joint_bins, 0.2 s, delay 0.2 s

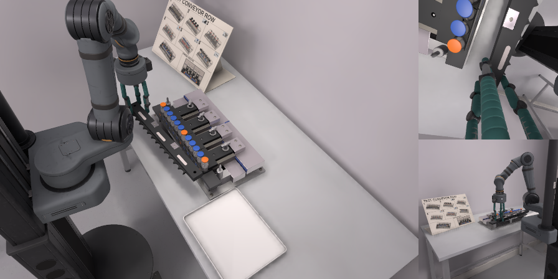R joints -11 -50 3 133 -14 52 63, 328 235 932, 0 -1 -100, -27 -96 1, 52. Torso joints 709. Base. Camera 209 -660 1746, 27 60 -75, 92 -40 1

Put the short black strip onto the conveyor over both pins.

131 134 124 110 121 154 112 85 128 128 128 128
